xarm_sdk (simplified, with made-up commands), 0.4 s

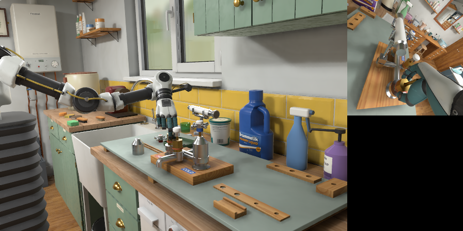R 508 -532 146, 0 0 -100, -53 -85 0, 36, tips 16 21 124, 24 71 125, 6 72 125, -10 43 56, -22 42 51. Base. Camera -172 -1388 416, 62 76 -18, 77 -64 -4
arm.set_servo_cartesian([508.1, -532.3, 146.0, 179.7, 0.2, -32.0])
arm.set_gripper_position(315)
arm.move_thumb(16.1, 20.8, 124.2)
arm.move_index(24.0, 71.2, 125.3)
arm.move_middle(5.6, 71.5, 124.9)
arm.move_ring(-10.3, 43.0, 55.8)
arm.move_little(-22.2, 42.0, 50.6)
base.move(0.0, 0.0, 0.0)

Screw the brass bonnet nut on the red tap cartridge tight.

arm.set_servo_cartesian([508.0, -533.1, 145.5, 180.1, 0.0, 7.6])
arm.set_gripper_position(377)
arm.move_thumb(15.2, 17.4, 124.3)
arm.move_index(24.0, 75.3, 125.3)
arm.move_middle(6.6, 75.5, 125.0)
arm.move_ring(-10.2, 40.4, 63.0)
arm.move_little(-21.7, 40.4, 55.3)
base.move(0.0, -0.1, 0.0)
